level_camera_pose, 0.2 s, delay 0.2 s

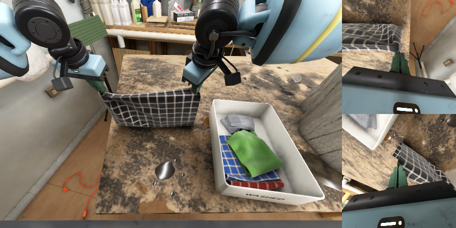R 82 252 346, 0 95 32, -66 24 -71, 2. L -229 252 348, 0 95 32, -99 -5 16, 2. Base. Head 0 47. Camera 482, 0 73 68, 100 0 0
R520563336500595532434524429002 L443563337500595532401495516002 B500500500 E500500

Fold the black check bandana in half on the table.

R521571326499596527434520428000 L443570326500596527401495516000 E500501
